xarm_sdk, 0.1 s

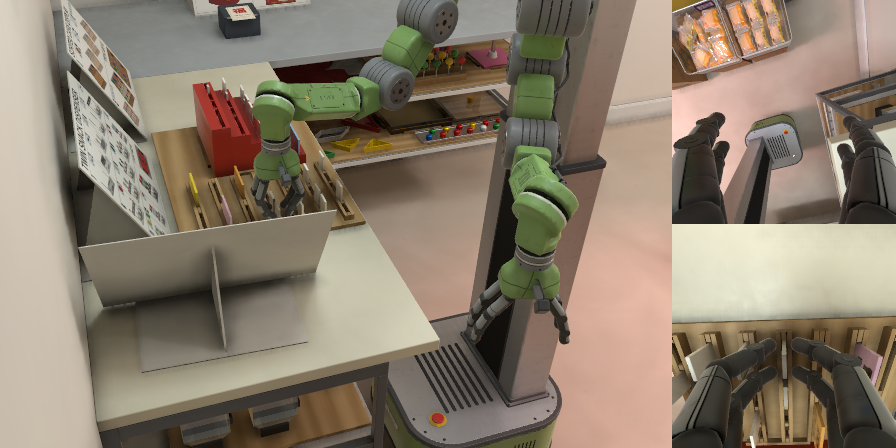R 522 -19 921, 0 0 -100, 100 0 0, 16, tips 18 -16 147, 18 16 146, -18 16 147, -18 -16 147. L 244 507 971, 0 0 -100, 95 -32 0, 126, tips 18 74 147, 18 -74 147, -18 -74 147, -18 74 147. Base. Camera 840 1282 1872, -26 -76 -60, -95 32 2
right.set_servo_cartesian([521.8, -18.6, 920.8, 179.9, 0.3, 89.9])
right.set_gripper_position(106)
right.move_thumb(18.2, -15.8, 146.7)
right.move_index(18.4, 15.9, 146.4)
right.move_middle(-18.4, 16.4, 147.0)
right.move_ring(-18.4, -16.4, 147.0)
left.set_servo_cartesian([244.3, 506.9, 970.8, 179.9, -0.2, 71.3])
left.set_gripper_position(850)
left.move_thumb(18.4, 74.0, 146.6)
left.move_index(18.4, -74.1, 146.5)
left.move_middle(-18.4, -74.1, 146.5)
left.move_ring(-18.4, 74.1, 146.5)
base.move(0.0, 0.0, 0.0)

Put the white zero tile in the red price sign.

right.set_servo_cartesian([522.3, -19.3, 918.6, 179.8, 0.1, 89.9])
right.set_gripper_position(107)
right.move_thumb(18.2, -15.7, 147.0)
right.move_index(18.4, 15.6, 146.8)
right.move_middle(-18.4, 16.8, 147.3)
right.move_ring(-18.4, -16.3, 147.0)
left.set_servo_cartesian([244.2, 507.0, 970.8, 179.9, -0.2, 71.3])
base.move(0.1, 0.1, 0.0)
